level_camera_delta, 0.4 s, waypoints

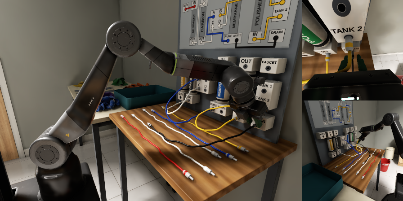R 391 272 601, 55 77 31, 49 0 -87, 26. Base. Camera 1171, 0 29 96, 100 1 0

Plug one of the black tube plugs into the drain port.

R473470442501527501500 B500500500
